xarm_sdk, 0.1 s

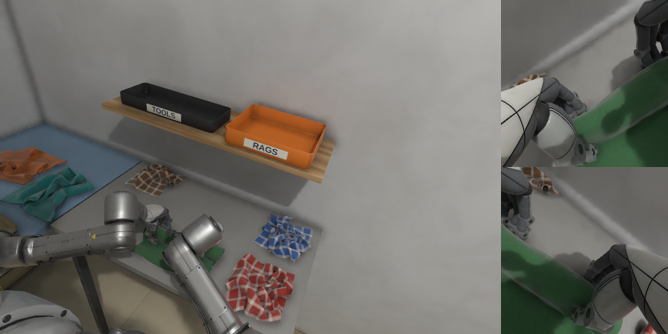R 578 -80 17, -1 7 -100, 98 17 1, 25, tips 15 28 134, 25 71 135, 6 69 135, -11 65 132. L 555 71 17, 1 -7 -100, -100 -9 0, 36, tips 14 -25 134, 24 -78 135, 7 -77 135, -11 -73 132. Base. Camera 62 -352 752, 78 25 -57, 38 -91 13
right.set_servo_cartesian([577.6, -80.5, 17.0, 179.6, -4.2, 100.0])
right.set_gripper_position(206)
right.move_thumb(14.9, 28.5, 134.3)
right.move_index(24.9, 71.0, 135.5)
right.move_middle(6.2, 68.5, 134.9)
right.move_ring(-11.4, 64.6, 131.8)
left.set_servo_cartesian([555.4, 70.8, 16.7, -179.8, -3.8, -85.1])
left.set_gripper_position(295)
left.move_thumb(14.4, -25.2, 133.6)
left.move_index(24.4, -77.6, 135.4)
left.move_middle(6.5, -77.1, 134.9)
left.move_ring(-11.4, -73.1, 131.8)
base.move(0.0, 0.0, 0.0)

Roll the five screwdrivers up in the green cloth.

right.set_servo_cartesian([577.6, -80.5, 16.7, 179.6, -4.2, 100.0])
right.set_gripper_position(185)
right.move_thumb(14.7, 30.5, 133.5)
right.move_index(24.8, 69.9, 135.1)
right.move_middle(6.2, 68.6, 134.6)
right.move_ring(-11.4, 64.3, 131.8)
left.set_servo_cartesian([555.3, 70.8, 16.7, -179.8, -3.8, -85.1])
left.set_gripper_position(282)
left.move_thumb(14.8, -26.0, 133.5)
left.move_index(24.3, -75.8, 134.9)
left.move_middle(6.5, -77.7, 134.7)
left.move_ring(-11.4, -73.2, 131.7)
